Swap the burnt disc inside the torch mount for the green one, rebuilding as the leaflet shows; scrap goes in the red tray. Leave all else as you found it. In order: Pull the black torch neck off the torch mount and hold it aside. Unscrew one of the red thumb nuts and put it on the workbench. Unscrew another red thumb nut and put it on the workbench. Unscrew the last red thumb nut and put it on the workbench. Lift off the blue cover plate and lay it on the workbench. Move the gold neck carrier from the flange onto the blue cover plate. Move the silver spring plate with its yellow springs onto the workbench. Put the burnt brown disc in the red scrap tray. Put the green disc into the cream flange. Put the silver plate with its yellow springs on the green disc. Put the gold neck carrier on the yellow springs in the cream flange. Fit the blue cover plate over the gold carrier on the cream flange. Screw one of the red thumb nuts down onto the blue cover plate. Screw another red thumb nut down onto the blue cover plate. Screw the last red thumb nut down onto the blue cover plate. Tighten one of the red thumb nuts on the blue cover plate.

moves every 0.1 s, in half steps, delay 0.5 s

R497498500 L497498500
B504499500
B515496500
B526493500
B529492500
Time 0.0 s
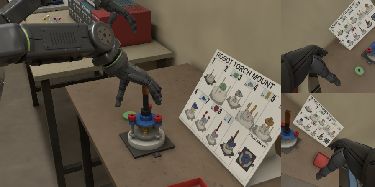C527 R496604443500600500597500526080t513490603i518589604m503590605r489590602l476588586e423547382 L481593554500600500403500474081t513510603i518411604m503411605r489410602l476412586e402562598

B522494500
B510497500
hold
L477490501
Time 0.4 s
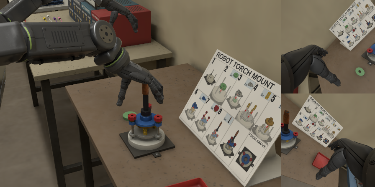C527 R499603443500600500597500526080t513490603i518589604m503590605r489590602l476588586e426547382 L483592554500600500403500474081t513510603i518411604m503411605r489410602l476412586e405562598

hold
hold
hold
hold
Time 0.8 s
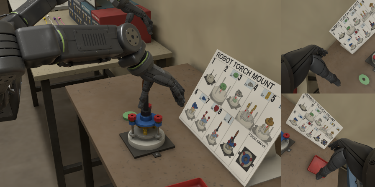C527 R510605443499600500597501526080t513490603i518589604m503590605r489590602l476588586e435547382 L494593553499600500403499474081t513510603i518411604m503411605r489410602l476412586e414562598

hold
hold
hold
hold
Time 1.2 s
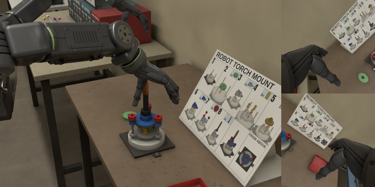C527 R508604443499600500597501526080t513490603i518589604m503590605r489590602l476588586e435547382 L492593554500600500403500474081t513510603i518411604m503411605r489410602l476412586e414562598

hold
hold
Rr500497501
Ri501500500m501500500r500480500l501490505
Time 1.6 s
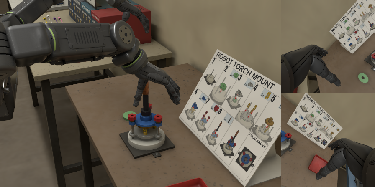C527 R507604443500600500597500526080t513490603i518589604m503590605r489590602l476588586e434547382 L492592553500600500403500474081t513510603i518411604m503411605r489410602l476412586e414562598

Ri502500500r501451484l504464503
Rm502500500r502450462l506447484
Rr502469457l505459461
Rr501491473l502483463
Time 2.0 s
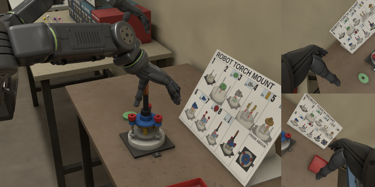C527 R508604443499600500597500526080t513490603i518589604m503590605r489590602l476588586e434547382 L492593553500600500403500474081t513510603i518411604m503411605r489410602l476412586e414562598

Rl501498482
Rl500501494
Rr500500498 L498500496500502500500t500497501i500504501m500504500r500504500l500503502
L503504480500510500500t500491501i500509501m500509500r500510500l500507504e506490492
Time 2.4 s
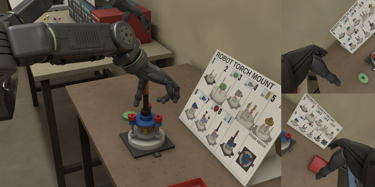C527 R508604443500600500597500526080t513490603i520589604m505590605r491536576l481540581e434547382 L492593553500600500403500474081t513510603i518411604m503411605r489410602l476412586e414562598

L506510458500522500500t500488501i500513501m500512500r500512500l500509504e510478483
Rr500500499 L512516427500536500500t500488500i500512500m500512500r500512500l501510504e517466470
L515522405500546500500t500498500i500501500m500501500r500505500l501504502e530474463
L520526388500554500500t501480499i500510500m500506500r500505500l500504501e545490459
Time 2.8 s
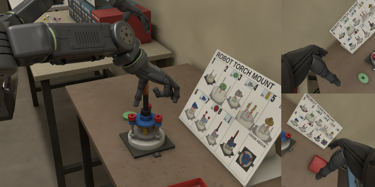C527 R508604443500600500597500526080t513489603i520589604m505590605r491533559l482532551e434547382 L492593553500600500403500474081t513510603i518411604m503411605r489410602l476412586e414562598

Rr500501499 L520528381498558499500t500496500i500503500m500504500e556508457
L523530378498560499500t500485499i500507500m500505500e562518453
L523530378498560499500t499506500i500498500e565524449
Rr500500499 L522530379498560499500e564526443
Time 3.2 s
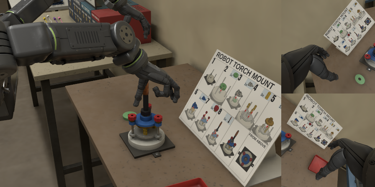C527 R508604443500600500597500526080t513489603i520589604m505590605r491533557l482533550e435547382 L494595545499600500401500489060t513497605i518426606m503424605r489424602l477423591e415559595

L520530388498556499500
L515534412498544499500
L508540439497532498500
L502550467
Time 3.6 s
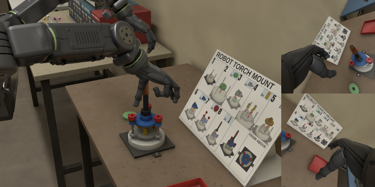C527 R508604443500600500597500526080t513489603i520589604m505590605r491534556l482533550e434547382 L498600524499600501403499524044t513485605i518431606m503428605r490428602l477426591e424558587

L499558487498508499500
L498562496
L498560499
L497554500
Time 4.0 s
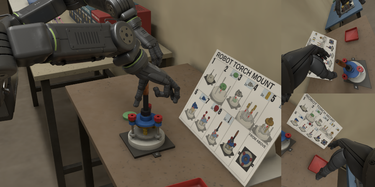C527 R508604443500600500597500526080t513489603i520589604m505590605r492533556l482533550e434547382 L502606505499600501415499553052t512493605i518429606m503428605r490428602l477426591e435563577

L497544500e504516501
L496526502
hold
hold
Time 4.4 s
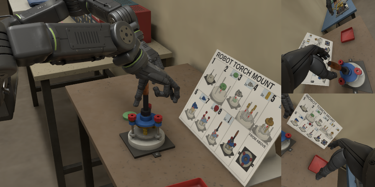C527 R508604443500600500597500526080t513489603i520589604m505590605r492533556l482533550e434547382 L502616502500600500418500558052t512493605i518429606m503428605r490428602l477426591e438569576

hold
hold
hold
L496496502
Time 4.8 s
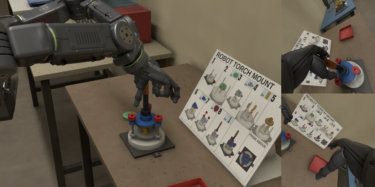C527 R508604443500600500597500526080t513489603i520589604m505590605r492533556l482533550e434547382 L502623502500600500418500558052t512493605i518429606m503428605r490428602l477426591e439572576

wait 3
L496498502m500501500r500501500l500502500
L495498504498498499500t501496500i500503500m500505500r500505500l500506500
Lm500505500l500506500
Li500503500m500505500r500505500l500506500
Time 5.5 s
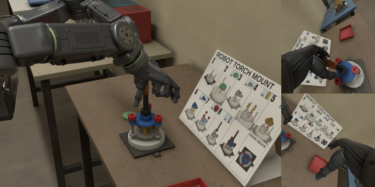C527 R508604443500600500597500526080t513489603i520589604m505590605r492533556l482533550e434547382 L502623502500600500418500558052t512493605i518429606m503428605r490428602l477426591e439572576

Lt500496500i500504500m500505500r500505500l500506500
Lt500496500i500505500m500505500r500505500l500506500
Lt500496500i500505500m500505500r500505500l500506500
Lt500496500i500506500m500505500r500505500l500506500
Lt500495500i500507500m500505500r500505500l500505500
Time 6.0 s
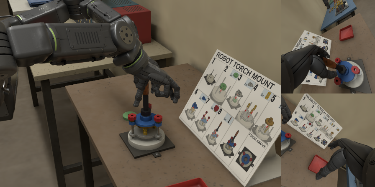C527 R508604443500600500597500526080t513489603i520589604m505590605r492533556l482533550e434547382 L502623502500600500418500557046t513490605i518431606m503433605r490432602l477432591e439572577

Lt500495500i500507500m500505500r500505500l500505500
Lt500495500i500507500m500505500r500505500l500505500
Lt500495500i500507500m500505500r500505500l501505500
Lt500494500i500507500m500506500r500505500l501505500
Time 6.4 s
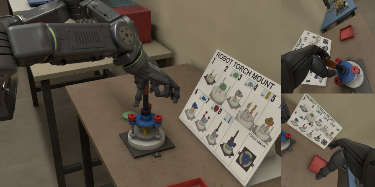C527 R508604443500600500597500526080t513489603i520589604m505590605r492533556l482533550e434547382 L502623502500600500418500557036t513486605i518437606m503439605r490438602l476440592e439572577

Lt500494500i500502499m500506500r500505500l500505500
Lt500494500m500506500r500505500l500505500
Lt501490497i499510497m500502498r500507500
Lt501482494i499515496m500504497
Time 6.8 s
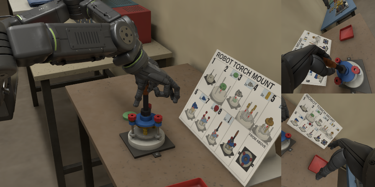C527 R508604443500600500597500526080t513489603i520589604m505590605r492533556l482533550e434547382 L502623502500600500418500557023t513480605i518445606m503445605r490444602l476446592e439572577

Lt501481493i499516496m500505497
Li499515495
hold
hold
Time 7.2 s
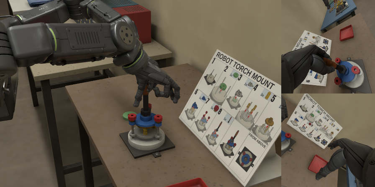C527 R508604443500600500597500526080t513489603i520589604m505590605r492533556l482533550e434547382 L502623502500600500418500557017t513477605i518446606m503449606r490450602l477452592e439572577

L496496502i500515495
L496492502
L496488502
L497482500t502480492i498517494m501506497
L497476500t502477491i498518493
L497470500t503475489i498520492m501506497
L494466501
L494468501
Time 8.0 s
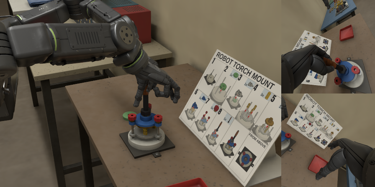C527 R508604443500600500597500526080t513489603i520589604m505590605r492533556l482533550e434547382 L502623502500600500418500557014t512475605i518447606m503449605r490455602l477453592e439572577

Lt502482494i500516494m500504498
L499490502i500517494
Lt503479492i500518493
Lt503476490i499519493m501505498
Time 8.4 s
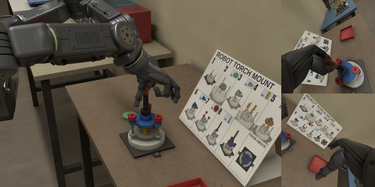C527 R508604443499600500597500526080t513489603i520589604m505590605r492533556l482533550e434547382 L502622502500600500418500557014t512475604i518447606m503450605r490455602l477453592e438571577

Lt504475490
Li497519492
Li496520492m500506497
L496488505t505479492i495517493m500505498
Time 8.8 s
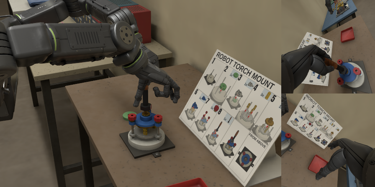C527 R508604443500600500597500526080t513489603i520589604m505590605r492533556l482533550e434547382 L502617502500600500418501557014t512475604i518447606m503450605r490455602l477453592e438569576

L495470506t505481493i495516494
L488462523t506483494i496516494m501503499
L475470551500498500500t504484495i499515495
L461488580500496500500t503485495m500502499e450496565
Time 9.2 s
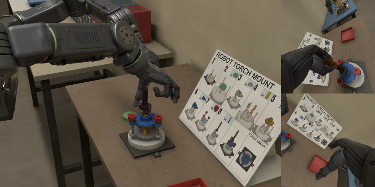C527 R508604443500600500597500526080t513489603i520589604m505590605r492533556l482533550e434547382 L502617502500600500418500557013t511474604i521447606m504450605r490455602l477453592e438569576

L453506604500494500500i498515495e436506580
L446516617500494500500t502485495m500501500e426514584
L446522621500494503500e418524584
L446524621500494503500e412528579
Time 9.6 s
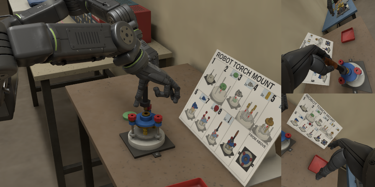C527 R508604443499600500597500526080t513489603i520589604m505590605r492533556l482533550e434547382 L501613503500600500418501557013t513474604i518446607m503451604r490455602l477453592e437568577

L446522621500494503500t502486496e411532571
L444522620502494501500e404534566
L444524620502494501500i498516495e400534558
L446524621502494501500e400534548
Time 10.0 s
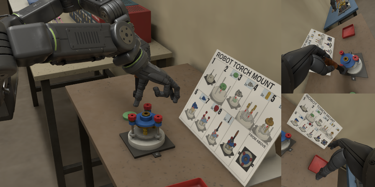C527 R508604443500600500597500526080t513489603i520589604m505590605r492533556l482533550e434547382 L494613519501600500416501555014t514474604i519446607m503451604r490455602l477454592e426569591

L446524621502494501500e399534540
L446522621500494503500
L446522621500494500500
L446522621500494500500
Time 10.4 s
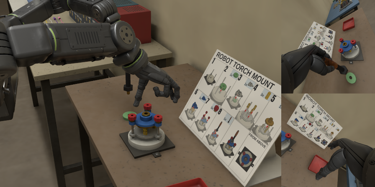C527 R508604443500600500597500526080t513489603i520589604m505590605r492533556l482533550e434547382 L485617541501600499414501551014t514475604i519446607m503450605r490455602l477454592e410574604

L446524621502494501500
L446522617502494501500
L447522613502494501500
L456518597502494501500
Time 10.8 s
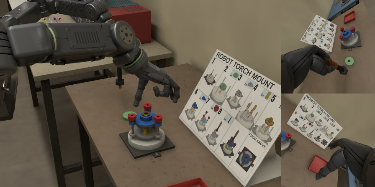C527 R508604443500600500597500526080t513489603i520589604m505590605r492533556l482533550e434547382 L476622562501600500412501548014t513476605i517447607m503451605r490455602l477454592e391580612

L464514576
L478506546
L489502522
L495498506
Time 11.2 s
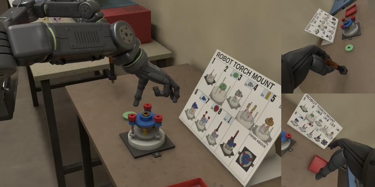C527 R508604443500600500597500526080t513489603i520589604m505590605r492533556l482533550e434547382 L467626584501600499411501545014t513476605i517447607m503451605r490455602l477454592e375587615

hold
Lt501485496i500514495
hold
hold
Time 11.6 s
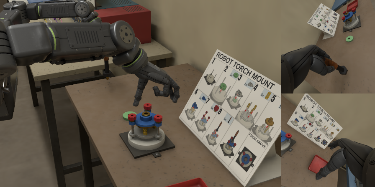C527 R508604443500600500597500526080t513489603i520589604m505590605r492533556l482533550e435547382 L460629599500600500410500543014t513476605i517447607m503451605r490455602l477454592e366589614

hold
L499498494
hold
hold
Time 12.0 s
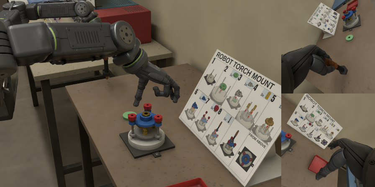C527 R508604443500600500597500526080t513489603i520589604m505590605r492533556l482533550e435547382 L460629600500600500410500543014t513476605i517447607m503451605r490455602l477454592e366589614

hold
hold
R497498498504502501500
R495498496513510502500
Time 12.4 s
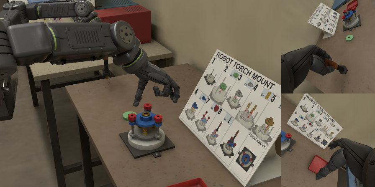C527 R508604443500600500597500526080t513489603i520589604m505590605r492533556l482533550e435547382 L460629600500600500410500543014t512476605i519447606m503450605r490455602l477454592e366589614

R494496495528520509500e489510485
R492494494545532513500e482516477 Lt503485495i498514495m500501500
R491488496563542519500e475528467
R492482497581552525500e471542459
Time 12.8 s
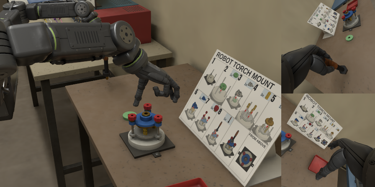C527 R508604443500600500597500526080t513489603i520589604m505590605r492533556l482533550e435547382 L460629600500600500410500543014t512476605i519447606m503450605r490455602l477454592e366589614

R494474501600562533500e467554454
R500466503617568544500e468566452
R506456505633572556500e473582453
R516448505646572568500e480596456
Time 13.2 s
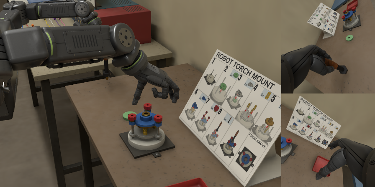C527 R507604443497599511598501518080t513489603i520589604m505590605r492533556l482533550e433549379 L460629600500600500410500543014t512476605i519447606m503450605r490455602l477454592e366589614

R525442503660570583500e494612464
R536444502671564598500e509622474
R545452506679552614500e527624487
R553470519683538629500e546628504 L498498499
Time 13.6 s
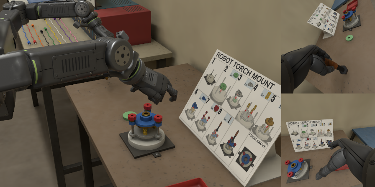C527 R506598445495573568597521485080t513489603i520589604m505590605r492533555l482533550e427558371 L460629600500600500410500543014t513476605i518447606m503450605r490455602l477454592e366589614

R556490541682520644500e569618524
R556512573678504656500
R546530616667490668500
R527546659653478677500
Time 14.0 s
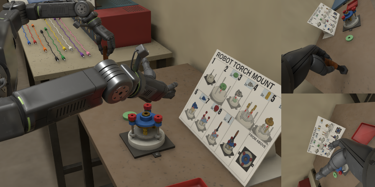C527 R512586447520488597565576496080t513489603i520589604m505590605r492533555l482533550e424577364 L460629599500600500410500543014t513476604i518447606m503450605r490455602l477454592e366589614

R496554698634470683500e624528601
R456560726610466685500e624496616
R417564734583470685500e618458624
R384570722555478679500e604432629
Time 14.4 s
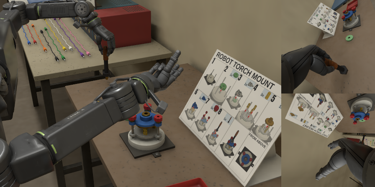C527 R524581451572444540502560580080t513489603i520589604m505590605r492533555l482533550e435598367 L460629599500600500410500543014t513476604i518447606m503450605r490455602l477454592e366590614

R363576693528494672500e589404632
R357584651503512658500e567384631 Le503502500
R365592602481532640500e544366626
R385594552465552618500e521362620
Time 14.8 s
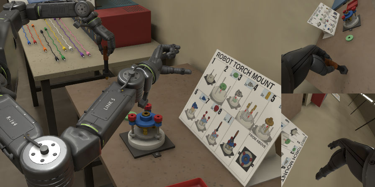C527 R527593483593517532477458588080t513489603i520589604m505590605r492533555l482533550e456605384 L460629599500600500410500543014t513476604i518447606m503450605r490455602l477454592e366589614

R414592506456570594500e500362612
R444580469451586570500e481366603
R473564438453594547500e466374597
R496544420455598527500e456386587
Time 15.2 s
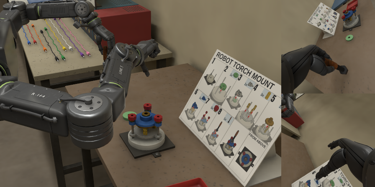C527 R503609521533580550534441573080t513489603i520589604m505590605r492533555l482533550e473592407 L460630600500600500410500543014t513476604i518447606m503450605r490455602l477454592e366590614

R512524412460596510500e452400576
R521506411467590498500e449416567
R524492416473580490500e450432558
R523484425479568485500e456446547
